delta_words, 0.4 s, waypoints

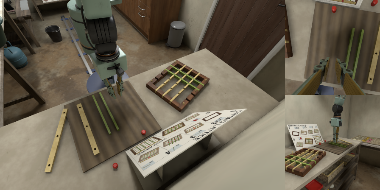R -117 578 442, 2 100 0, -85 2 -53, 22. Camera 680, 2 80 60, 100 -3 0

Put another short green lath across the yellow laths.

R left 60 down 21 near 30 cw 2 tipleft 1
